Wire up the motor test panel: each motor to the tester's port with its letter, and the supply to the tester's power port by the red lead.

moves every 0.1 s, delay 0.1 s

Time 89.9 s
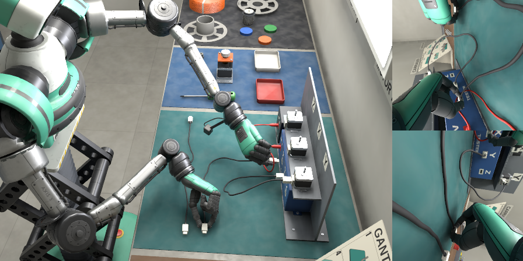C543 R505739418498559419600500498005t516532624i516558625m507545562r490543556l478542551e425711394 L552729467579560493506503600002t515465624i516441625m507455563r490457556l478458551e472656551

L505500499497499500500
L505500500
L504499500
L503500500
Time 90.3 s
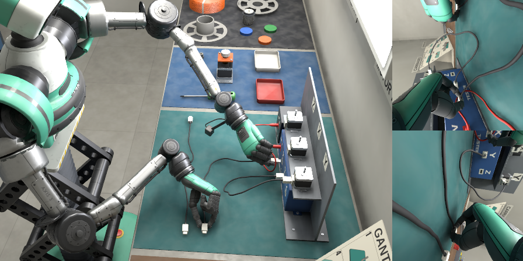C543 R505739418498559419600500498005t516532624i516558625m507545562r490543556l478542551e425711394 L554729466579560492505506600002t515465624i516441625m507455563r490457556l478458551e472659551

L503500499
L503500499
L503500500
L505500500502500500500
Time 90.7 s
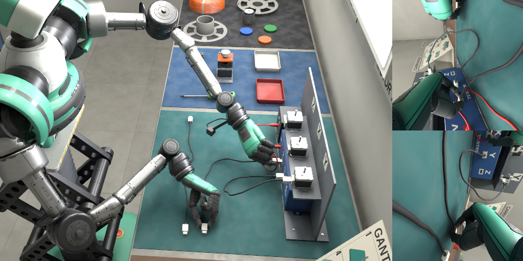C543 R505739418499559419600500498005t516532624i516558625m507545562r490543556l478542551e425711394 L555729466579560492505506600002t515465624i516441625m507455563r490457556l478458551e472659550

L506500501503500499500
L506499501
hold
hold
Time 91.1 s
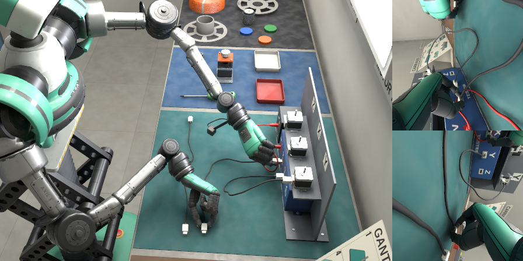C543 R505739418499559419600500498005t516532624i516558625m507545562r490543556l478542551e425711394 L555729466580560493506504600002t516465624i516441625m507455563r490457556l478458551e472658549

hold
L502500501497502500500t503472488i505529486
L500500501494503499500t502478491i504524490
L500500502494502498500t501482494i503520493
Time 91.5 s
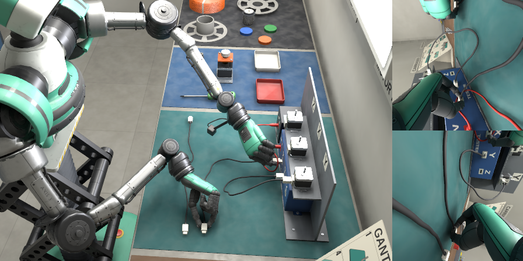C543 R505739418499559419600500498005t516532624i516558625m507545562r490543556l478542551e425711394 L555729466580560492507505600002t516465624i516441625m507455563r490457556l478458551e472659550

L500500501497501496500t501485495i503517494
L500501499499501491500t501487496i503515495
L500502499499500486500t501487497i502513496
L500503500498500483500t500488497i501512496
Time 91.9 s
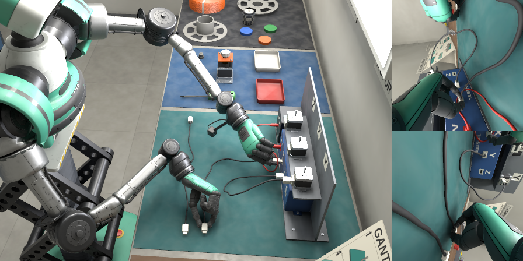C543 R505739418498559419600500498005t516532624i516558625m507545562r490543556l478542551e425711394 L555729466583554487510510599004t516466624i517441626m507455563r490457556l478458551e469668554

L501502501499500484500t500489497i501511496
Rt501516495i502486495 L502501503500500489500i501511497
Lt499490497i501510497
L502499500
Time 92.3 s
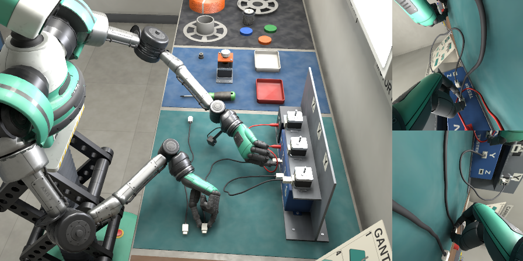C543 R505739418498559419600500498004t515533624i516558625m507545562r490543556l478542551e425711394 L555730466592536486512509599004t516466625i516440626m507455563r490457556l478458551e461686556

hold
Lt500487496i502513495m500501501r500501501l501500501
Lt501475491i504524490m500501502r500501502l501501502
L502499499t504464482i507536480
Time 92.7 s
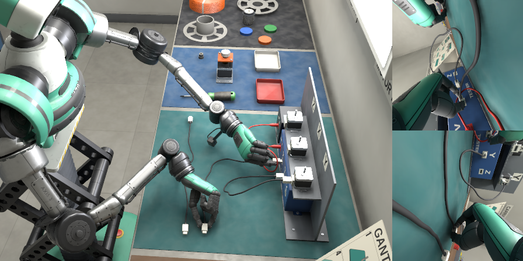C543 R505739418498559419600500498004t515533624i516558625m507545562r490543556l478542551e425711394 L555730466592536486512509599004t516466625i516441626m507455563r490457556l478458551e460686556

L503497498504502504500t504461480i508538478r500499500l500500501
L505496499508503508500m500500499l500499499
L507495502509503506500r500499499
L508498502506502503500r500500499
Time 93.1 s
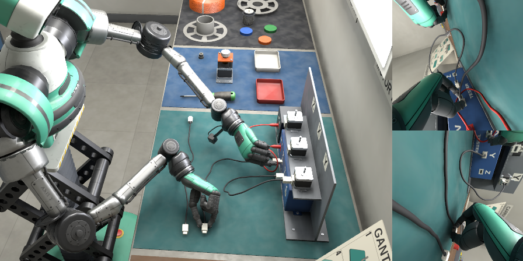C543 R505739418499559419600500498004t515533624i516558625m507545562r490543556l478542551e425711394 L555729466590541486514504599002t517465624i516441626m507456564r490457557l478459552e465677556

hold
L506499501501500500500
L506499501
hold
